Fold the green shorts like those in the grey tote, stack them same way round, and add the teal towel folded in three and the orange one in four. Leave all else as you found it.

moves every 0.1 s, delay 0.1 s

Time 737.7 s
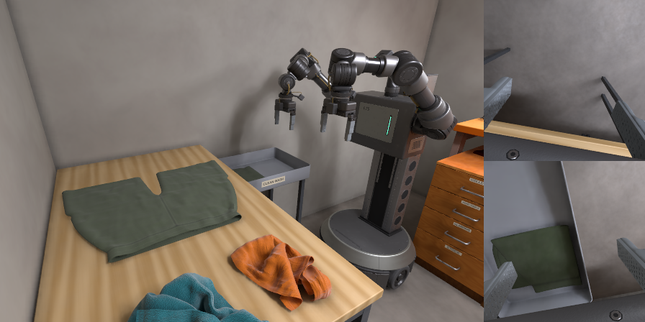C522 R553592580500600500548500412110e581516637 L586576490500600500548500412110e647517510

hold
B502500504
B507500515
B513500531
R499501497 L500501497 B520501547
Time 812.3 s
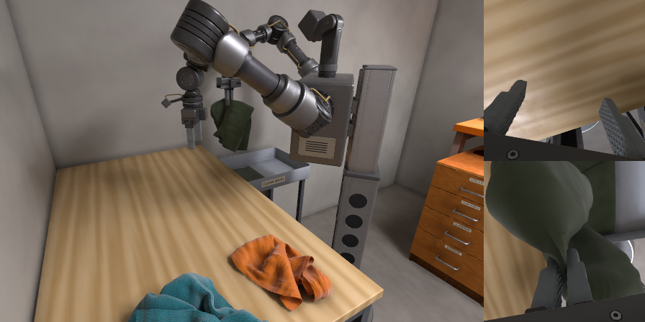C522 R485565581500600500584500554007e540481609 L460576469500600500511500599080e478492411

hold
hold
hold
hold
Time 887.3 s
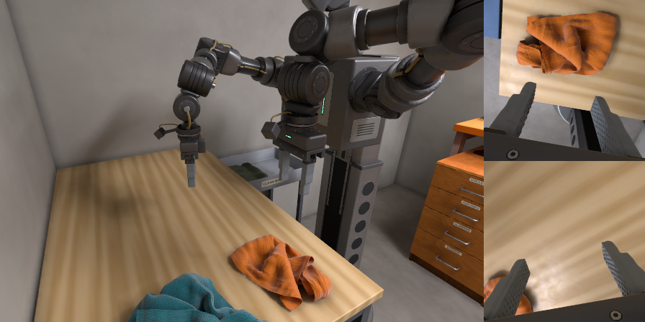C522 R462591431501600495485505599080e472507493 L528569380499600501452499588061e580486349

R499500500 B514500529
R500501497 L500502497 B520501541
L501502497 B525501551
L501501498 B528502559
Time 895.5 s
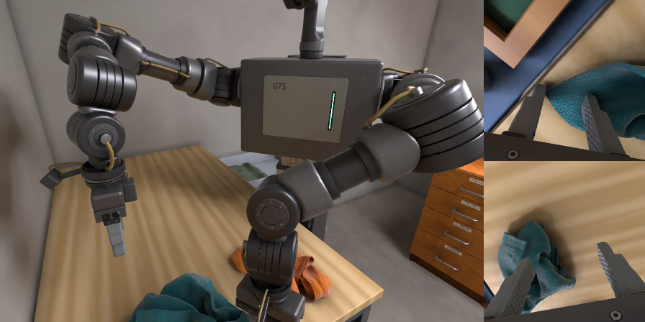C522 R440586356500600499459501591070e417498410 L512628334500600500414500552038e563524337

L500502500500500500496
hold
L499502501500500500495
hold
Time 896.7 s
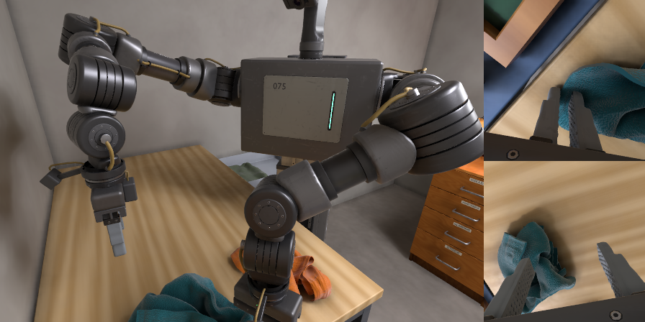C522 R440586356500600499459501591070e417498410 L511628335499600500414500552007e563524337

hold
L498502501
hold
hold
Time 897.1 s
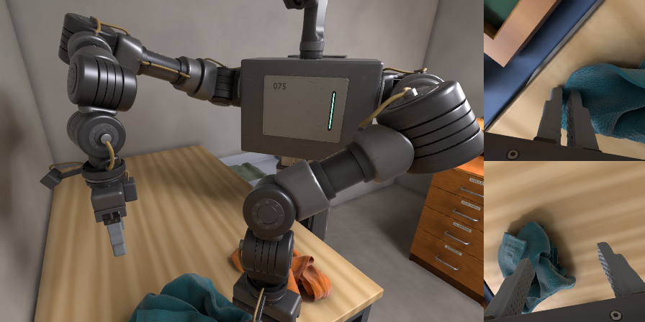C522 R440586356500600499459501591070e417498410 L510628335500600500414500552007e562524338

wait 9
L499501501
L497494502
L495486503
L494480503
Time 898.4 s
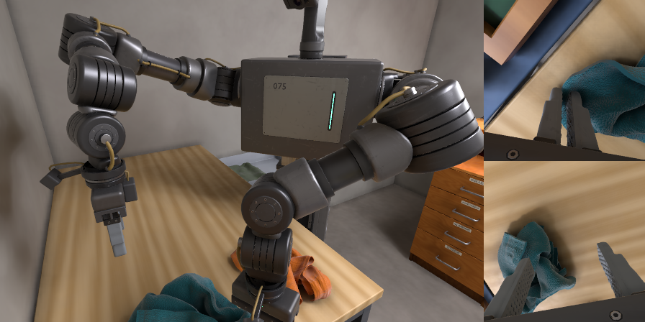C522 R440586356500600499459501591070e417498410 L509626335500600500414500552007e562523338

L495479503
L496478502
L495479502
L495479503
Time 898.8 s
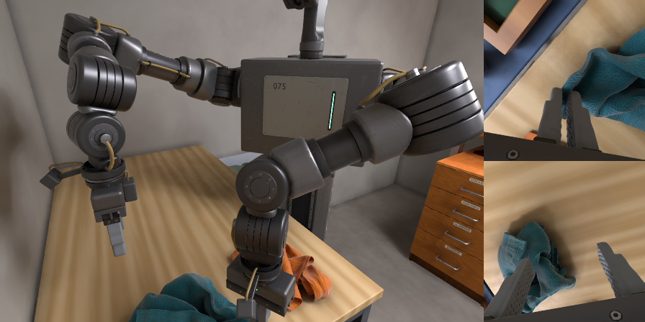C522 R440586356500600499459501591070e417498410 L507617336500600500414500552007e561517339

L495481503
L497487502
hold
hold
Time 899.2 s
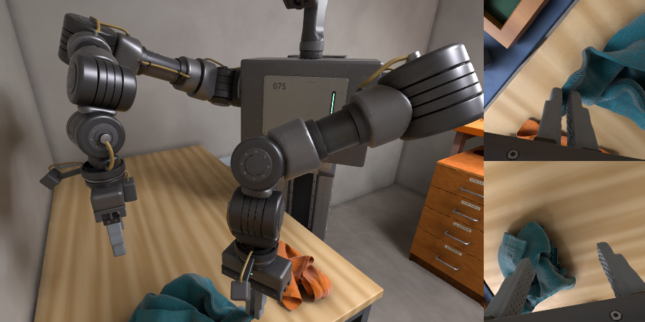C522 R440586356500600499459501591070e417498410 L506612337500600500414500552007e561513339

hold
hold
R498500507500504496500 L494488502499500500500
R496501514499508493500 L489476504498500501500
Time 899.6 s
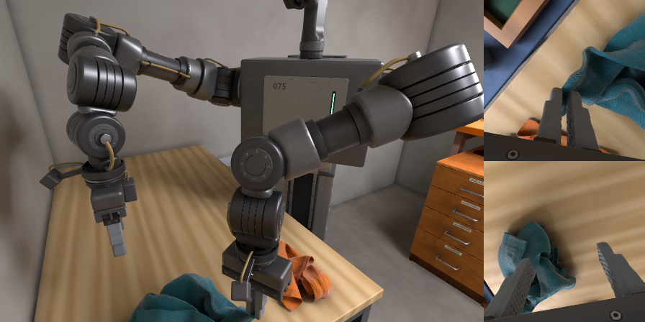C522 R440586356502600499460501592070e416498411 L506611337500600500414500552007e560513340

R494501519499510491500 L485468505497500501500
R494501519499510491500 L485467506497500501500
R496501517499509490500 L486467505497500501500
R497502515498509491500 L488467504497500501500
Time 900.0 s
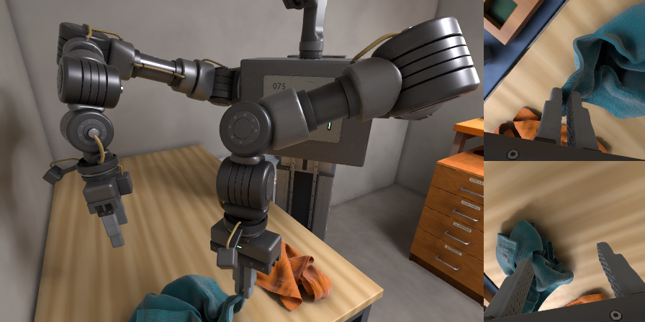C522 R438587364514599497474507596070e407502421 L500598339498600495414501552007e558504343

R497502515499510491500 L489467503497500501500
R497503515499510491500 L489466504497500501500e496474513
R497503514499510490500 L490465505497500501500
R497503514499509491500 L492464505497500501500
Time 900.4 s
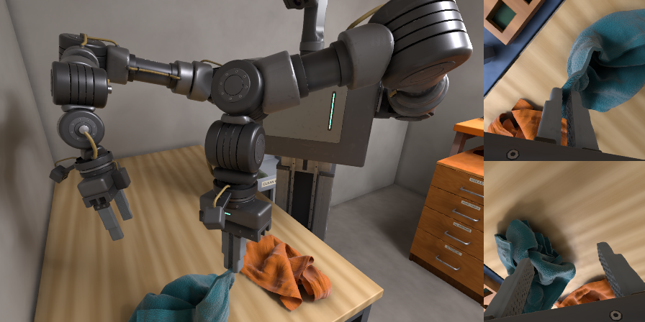C522 R437588370526596492488511599070e400507432 L495584341497600491414502552007e556494348

R498502512498509491500 L493464505497500501500
R499502512499509491500 L495465504497500501500
R499502511500508491500 L496464504496500502500
R498503512501507491500 L497463504495500502500
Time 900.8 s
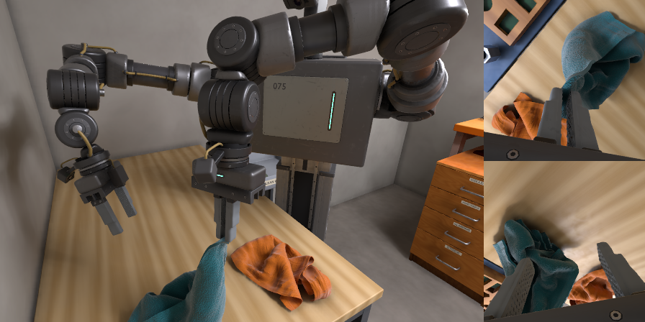C522 R436589374536592487502513599070e395512442 L493570343495599486414503551007e556485353

R499504511501507491500 L497462504494500502500e504473516
R499504512501507490500 L497461504494500502500e504468522
R499504511501507490500 L497461504494500502500e504468523
R499504511501506491500 L498460504494500502500e505472521
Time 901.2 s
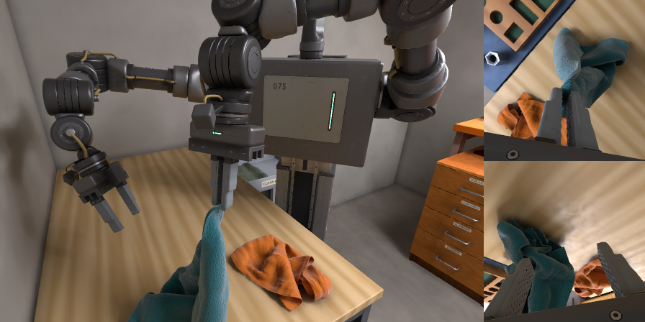C522 R435591379547587484513511599070e392517450 L492554344492597478414504551007e558473361

R500505510501506491500 L498460503494500502500e505476519
R500505509501506491500 L498460502495500502500e505479519
R500506509501507491500 L498459502495500502500e506476523
R500506509501507491500 L499457504494500502500e507473529
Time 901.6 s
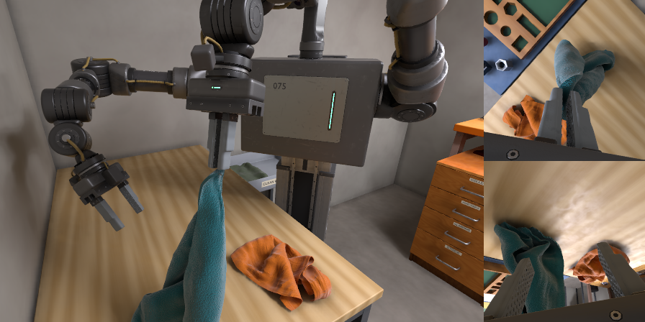C522 R435593383555581481523507597070e391521458 L491538345489595471414505551007e560464369

R500506509501507491500 L500456504494500502500e507474530
R501506508502506491500 L500456504494500502500e506479527
R501506507502506491500 L500457502495500502500e506482524
R501506506501506491500 L501459501495500502500
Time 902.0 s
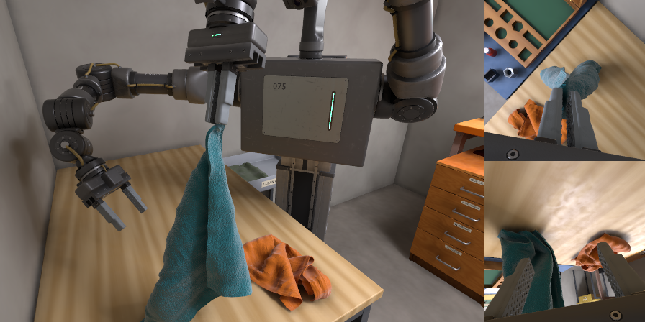C522 R435595386563574477532502595070e390525463 L491521347486592464414507550007e563455380

R501504504500504494500 L501473500
L501489501498500501500
hold
hold
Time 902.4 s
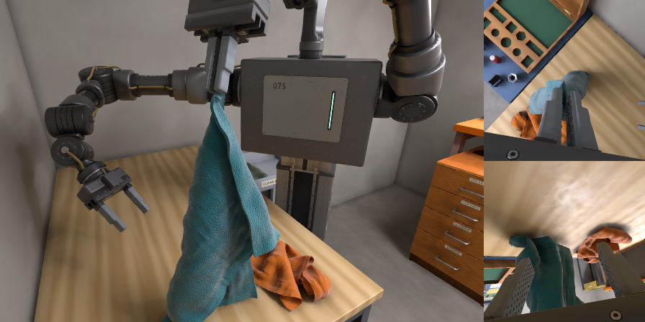C522 R436596387566570475536500593070e390527466 L491514347485591460414507550007e564452383

L500500499
R500500500
hold
hold
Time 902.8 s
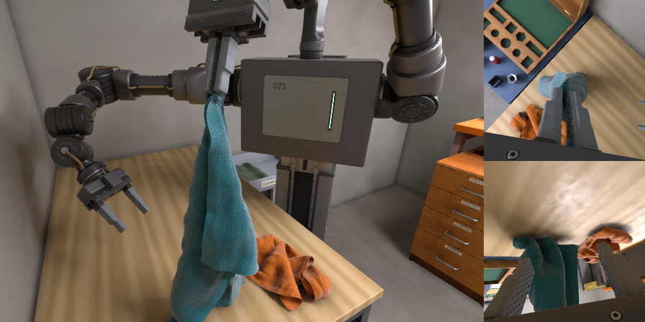C522 R436596387566571475535500594070e390526466 L491514347485591461414507550007e564452383

hold
hold
hold
hold
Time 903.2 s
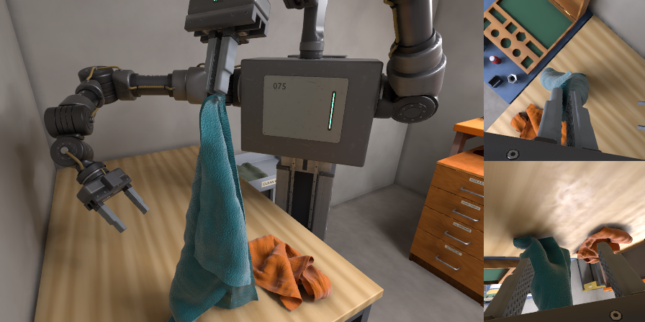C522 R436596387566571475535500594070e390527466 L491514347485591461414507550007e564452383

hold
hold
hold
hold
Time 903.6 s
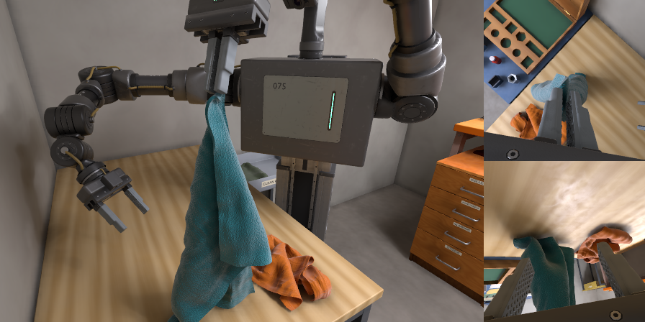C522 R436596387566571475535500594070e390527466 L491514347485591461414507550007e564452383

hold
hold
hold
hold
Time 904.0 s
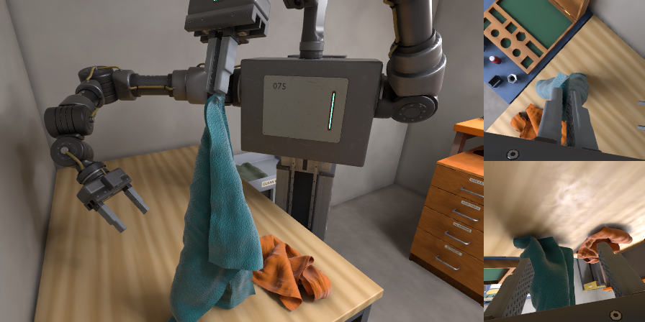C522 R436596387566571475535500594070e390527466 L491514347485591461414507550007e564452383

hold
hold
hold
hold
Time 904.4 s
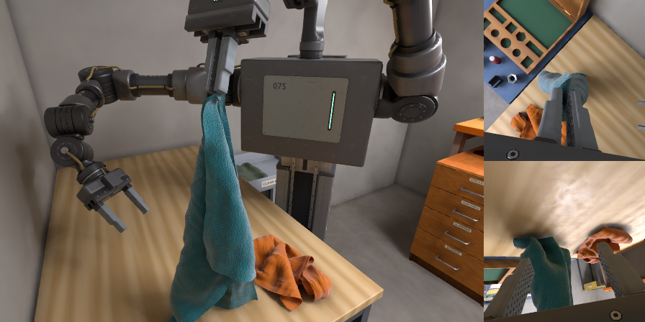C522 R436596387566571475535500594070e390527466 L491514347485591461414507550007e564452383

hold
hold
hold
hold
